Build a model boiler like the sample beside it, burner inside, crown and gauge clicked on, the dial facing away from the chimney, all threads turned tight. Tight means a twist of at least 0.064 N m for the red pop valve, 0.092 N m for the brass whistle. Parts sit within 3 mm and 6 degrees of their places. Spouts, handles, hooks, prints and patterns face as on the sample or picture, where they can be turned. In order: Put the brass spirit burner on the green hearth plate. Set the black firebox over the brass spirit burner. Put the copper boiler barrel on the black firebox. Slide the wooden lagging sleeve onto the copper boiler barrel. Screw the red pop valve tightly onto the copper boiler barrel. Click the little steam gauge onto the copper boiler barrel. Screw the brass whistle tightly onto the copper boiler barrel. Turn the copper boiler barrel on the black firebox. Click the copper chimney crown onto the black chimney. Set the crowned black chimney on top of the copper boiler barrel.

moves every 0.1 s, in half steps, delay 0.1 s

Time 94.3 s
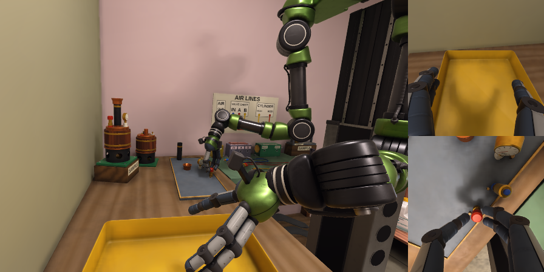C510 R512577475501600500558500581020t500481646i512519647m488519647e606524468 L500553324419558491491503600126t500575645i512426647m488426647e614526366

Rt500505500i500495500m500495500
Rt500503500i500495500m500494500
Rt500500499i500495500m500500499
Rt500504498i500498499m500497498
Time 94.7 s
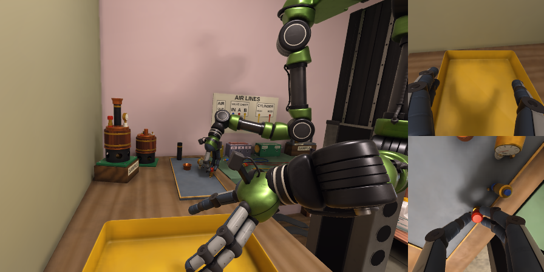C510 R512577475501600500558500581013t500484646i512514647m488515647e606524468 L501553324419557491491503600126t500575645i512426647m488426647e614526366

Rt500509497i500496498m500495498
Rt500512496i500495497m500492497
Rt500508497i500495498m500494498
R502490500500500502500m500493498
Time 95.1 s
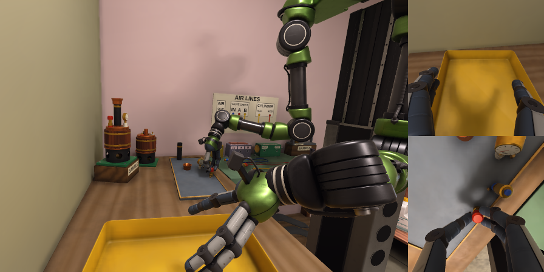C510 R512577475501600500558500581012t500486645i512514647m488515647e606524468 L500553324419557491491503600126t500575645i512426647m488426647e614526365

R502474500
R495456503502498508500
R480440509502496518500
R457428516504494528500
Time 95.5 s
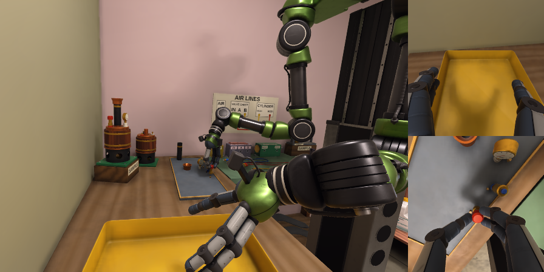C510 R512573475498600500558501582012t500486645i512514646m488515647e606524468 L500553324419557491491503600126t500575645i512426647m488426647e614526366

R434422524506494535500
R415420532508492541500t500508497i500493497m500492497
R404424537508492543500t500509497m500491497
R398428538508490543500i500492497m500490497
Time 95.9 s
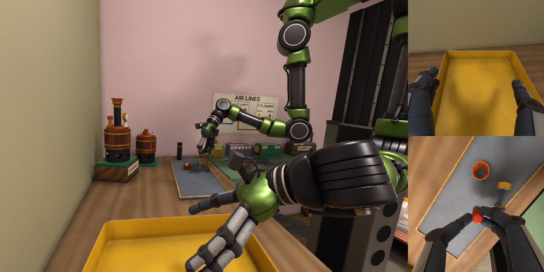C510 R500560479478597503553510584012t500486645i512514646m488515647e604525468 L501553324419557491491503600126t500575645i512426647m488426647e614526365

R394432539509492539500t500510496
R392436540508492535500m500491497
R390440540508492527500
R386442541506492517500
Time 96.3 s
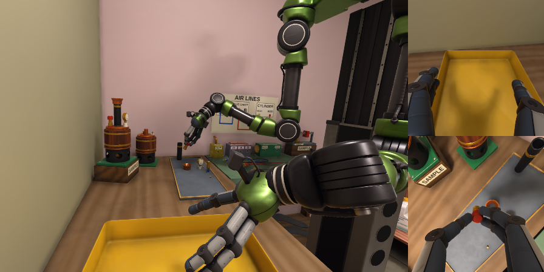C510 R479547486455589506545517588011t500486645i512514646m488515647e590526472 L501553324419557491491503600126t500575645i512426647m488426647e614526366

R384444542505492503500
R383444542504492491500
R381446543501492479500
R378448541499492469500
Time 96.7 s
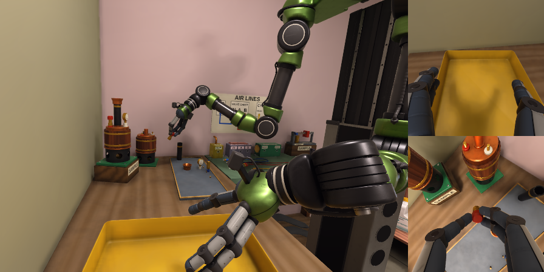C510 R461540492455589506542514590011t500486645i512514646m488515647e573525478 L500553324419558491491503600126t500575645i512426647m488426647e615526366

R379450543498492464500
R377454543497492460500
R377460543496492458500
R384470540497492460500
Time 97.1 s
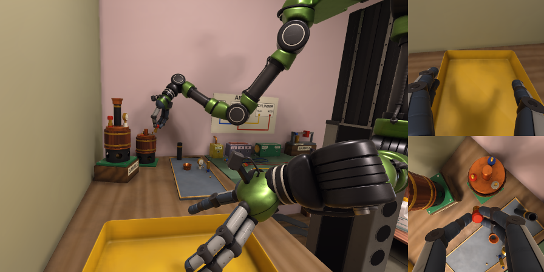C510 R440533500475597503540507592011t500486645i512514646m488515647e541513488 L500553324419558491491503600126t500575645i512426647m488426647e615526366

R397482534498492464500
R422498525497494472500
R450510516497494480500
R477514507499498488500
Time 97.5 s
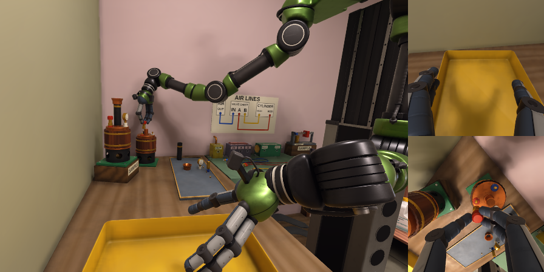C510 R422531506498600500536501593011t500486645i512514646m488515647e512485496 L500553324419558491491503600126t500575645i512426647m488426647e615526366

hold
hold
R504500499500500500500
hold
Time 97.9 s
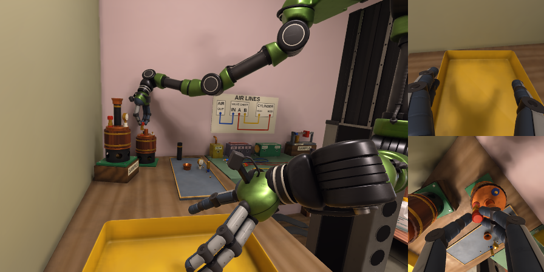C510 R421532506500600500536500593011t500486645i512514646m488515647e510481497 L501552324419557491491503600126t500575645i512426647m488426647e615526366

hold
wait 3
R503496497
R505494497
hold
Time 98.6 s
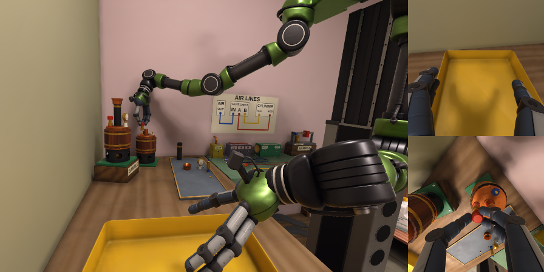C510 R421533506500600500536500593011t500486645i512514646m488515647e510481497 L500552324419557491491503600126t500575645i512426647m488426647e615526366

hold
hold
R501506498503500497500t500509497m500490496
R501514496505500495500
R501518496507500494500
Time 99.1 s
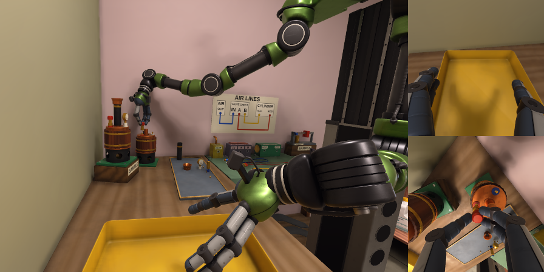C510 R422533506501600500536499593011t500486645i512514646m488515647e510481497 L500552324419558491491503600126t500575645i512426647m488426647e615526366

R501518496
R503518497
R503514497
R504510499
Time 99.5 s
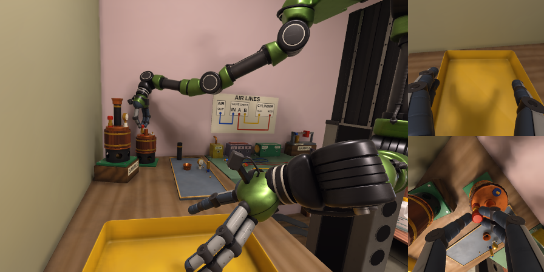C510 R421536506504600503536496593011t500485645i512514646m488514647e509479496 L500553324419558491491503600126t500575645i512426647m488426647e615526366

hold
hold
hold
R501502498500538500500
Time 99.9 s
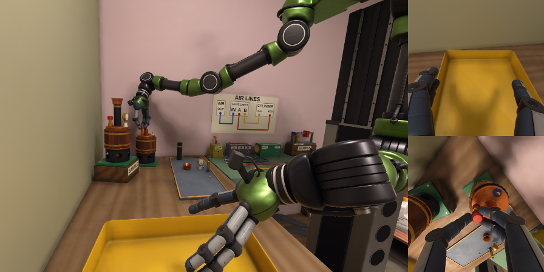C510 R421537506503600503536496593011t500486645i512514646m488514647e509479496 L501552324419557491491503600126t500575645i512426647m488426647e615526366

R501504498500576502500
R501506498500606502500
R502506500500616502500
R502508500500620502500
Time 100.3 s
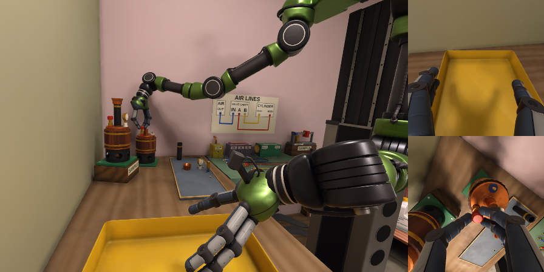C510 R421538506504600502570495571011t500486645i512514646m488514646e515489493 L501552324419557491491503600126t500575645i512426647m488426647e615526366

R502508500500614502500t500508497i500494497m500492497
R504502499499582506500t500503499i500498499m500497499
R506496499500538510500t500499500i500501500m500501500
R507496496500472508500t500498500i500502500m500502500
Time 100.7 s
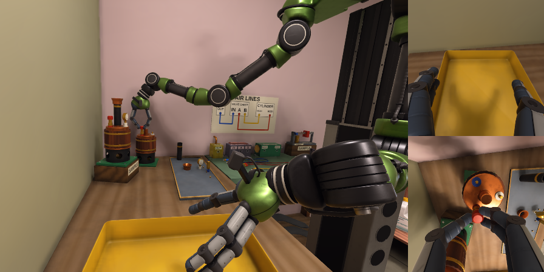C510 R421538506504600500597496524011t500486645i512514646m488515646e519495490 L501553324419557491491503600126t500575645i512426647m488426647e615526366

R505496497499416504500t500497500i500503500m500503500
R505494495500378502500t500496500i500504500m500505500
R503494495500362502500t500499500i500502501m500496500
R503494497499358502500m500495500
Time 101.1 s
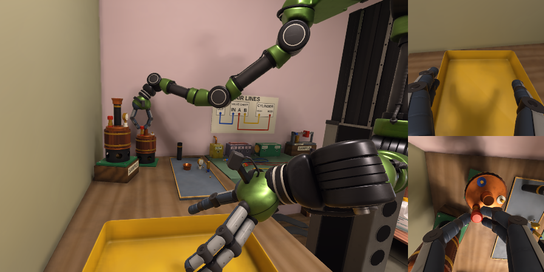C510 R421538506501600501584499554018t500482645i512517646m488517647e518494492 L500553324419558491491503600126t500575645i512426647m488426647e615526366

R505496497498364500500t500499500i500501500m500495500
R504502499496404501500t500499500m500495500
R502510501498456500500t500502499i500498499m500498499
R502510500498528500500t500508498i500494499m500495498
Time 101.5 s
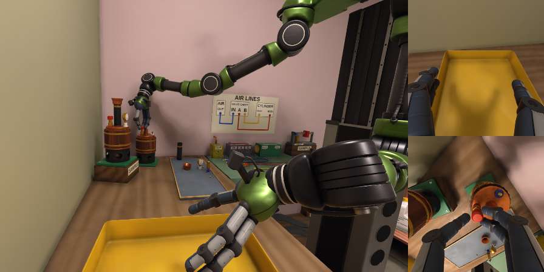C510 R422538506500600501524499597018t500481645i512518646m488513647e509479497 L500552324419557491491503600126t500575645i512426647m488426647e615526366

R501506498500586500500t500512496i500491498m500493497
R501500498500624502500i500492497m500493497
R500498498500638502500t500510496i500493497m500492497
R500498500500644502500i500493498
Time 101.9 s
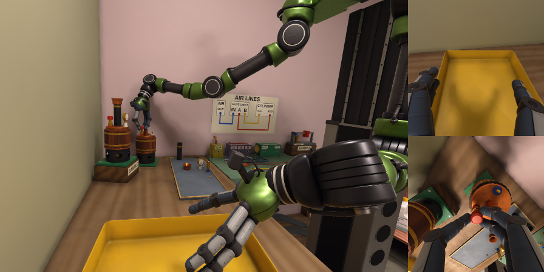C510 R421539506501600501553499585011t500485644i512515646m488512646e513486495 L501552324419558491491503600126t500575645i512426647m488426647e615526366

R500498500499636502500t500507497i500495498m500494498
R502492500499598504500t500502500i500498500m500498500
R502486500501546504500t500499500i500501500m500501500
R504486499500474502500t500498500i500502500m500502500
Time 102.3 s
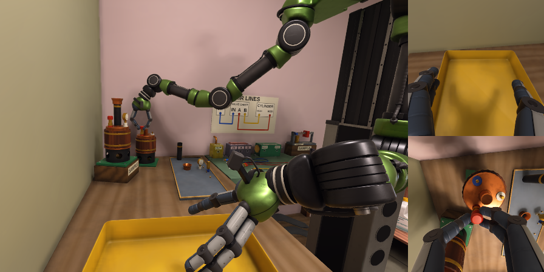C510 R421539506501600500597499525012t500484644i512515646m488511646e521497490 L500553324419558491491503600126t500575645i512426647m488426647e615526366

R501486498500416502500t500497500i500503500m500504500
R501490498500378500500i500503500
R503494497500362502500t500498501i500497501m500497501
R503496497498358500500m500497501
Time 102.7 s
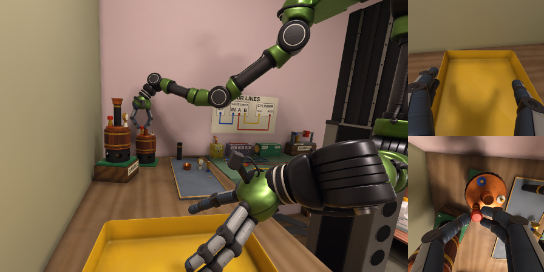C510 R421537506501600501584499554018t500481645i512518646m488515646e518494492 L500552324419557491491503600126t500575645i512426647m488426647e615526366

R505498497498364500500m500496500
R503502497498404500500t500499500m500500499
R504510499499456502500t500504499i500496499m500497499
R501510498499528502500t500509497i500493497m500494498
